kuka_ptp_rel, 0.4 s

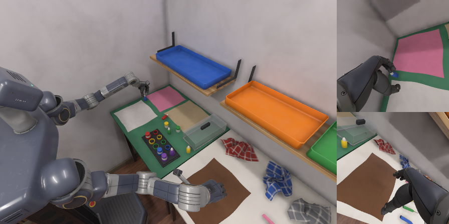R joints 10 48 42 97 -4 -109 -50, 479 -431 163, 0 0 -100, 100 0 0, 96, tips 15 -12 123, 21 106 124, 4 106 125, -13 107 122, -28 104 102. L joints 46 63 -59 70 26 -81 46, 628 398 121, 0 0 -100, -80 -60 1, 44, tips 15 -17 124, 24 -76 125, 6 -76 125, -10 -40 66, -21 -39 60. Torso joints 520. Base. Camera 233 -584 915, 37 62 -69, 82 -56 -6

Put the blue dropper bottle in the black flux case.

L: PTP_REL {A1 0.16, A2 1.09, A3 1.05, A4 -3.84, A5 0.39, A6 2.05, A7 -2.39}
L: GRIP(43.9)
